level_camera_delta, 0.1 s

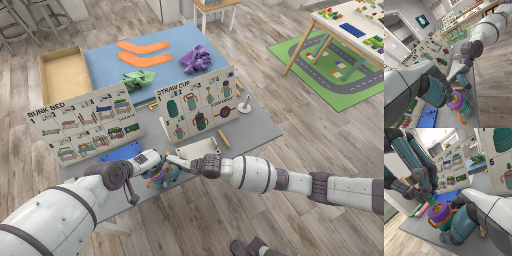R -144 846 260, -71 50 -49, -57 0 82, 52, tips 22 19 153, 30 91 154, 6 93 154. L -143 731 253, 4 100 5, -58 6 -81, 0, tips 22 -47 153, 30 -67 154, 5 -68 155. Camera 896, 1 85 53, 100 -1 0

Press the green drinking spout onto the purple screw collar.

R500500500500500500485t501527495i500485497m501490498 L501503501500500500501t499494498i499502499m501506497
